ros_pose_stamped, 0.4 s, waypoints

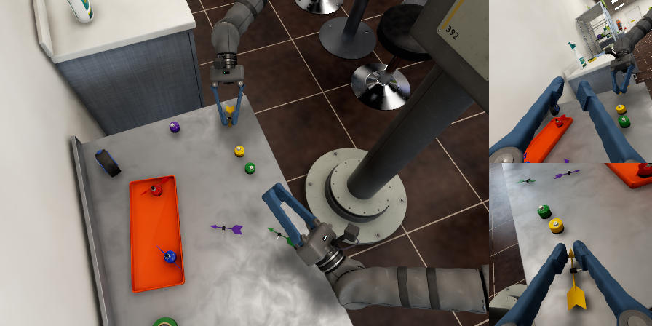R 613 -232 40, 34 78 -54, 90 -43 -6, 10. L 650 83 206, 25 -95 19, -74 -31 -59, 22. Camera 828 273 884, -21 -38 -90, -89 45 1
right_pose: {position: {x: 0.6129, y: -0.2315, z: 0.0400}, orientation: {x: -0.748, y: -0.456, z: -0.394, w: 0.278}}
right_gripper: {position: 0.0101}
left_pose: {position: {x: 0.6496, y: 0.0825, z: 0.2057}, orientation: {x: 0.354, y: -0.528, z: 0.729, w: 0.253}}
left_gripper: {position: 0.0220}

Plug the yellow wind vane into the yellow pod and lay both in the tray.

right_pose: {position: {x: 0.6163, y: -0.2198, z: 0.0819}, orientation: {x: -0.783, y: -0.234, z: -0.457, w: 0.350}}
right_gripper: {position: 0.0075}
left_pose: {position: {x: 0.6084, y: -0.0015, z: 0.2216}, orientation: {x: 0.485, y: -0.328, z: 0.765, w: 0.270}}
